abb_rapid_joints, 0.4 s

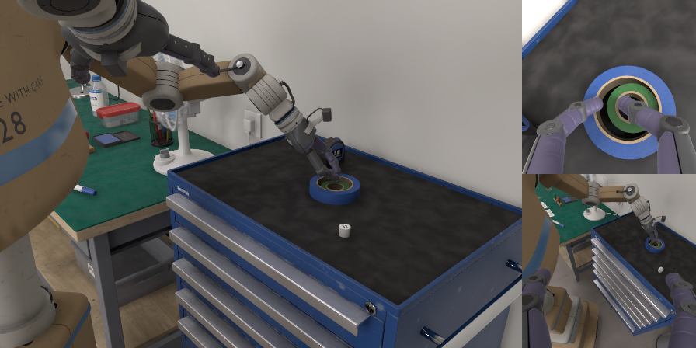R joints 121 55 -92 127 -31 34 -168, 289 -67 383, -5 84 -53, 100 9 4, 126, tips 0 -74 146, 0 74 147. L joints 29 44 -16 88 -55 -44 155, 545 423 44, 65 2 -76, -12 -98 -13, 16, tips 0 18 146, 0 -15 146. Torso joints 639. Camera 463 -619 513, -7 91 -42, 100 8 -1
T_ROB_R: MoveAbsJ [121.3,55.2,-91.6,127.0,-30.7,33.9,-168.3], vmax, fine, tool0;
T_ROB_R: g_MoveTo 126.1;
T_ROB_R: Set_thumb [0.0,-74.4,146.1];
T_ROB_R: Set_index [0.0,73.6,146.7];
T_ROB_L: MoveAbsJ [29.1,44.3,-16.2,87.6,-54.5,-44.3,154.7], vmax, fine, tool0;
T_ROB_L: g_MoveTo 15.6;
T_ROB_L: Set_thumb [0.0,17.7,145.8];
T_ROB_L: Set_index [0.0,-14.6,146.5];
Set_torso [639.4];

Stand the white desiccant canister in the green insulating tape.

T_ROB_L: MoveAbsJ [33.9,45.1,-10.5,85.9,-67.9,-39.0,163.5], vmax, fine, tool0;
T_ROB_L: g_MoveTo 18.5;
T_ROB_L: Set_thumb [0.0,18.1,145.8];
T_ROB_L: Set_index [0.0,-17.1,146.4];
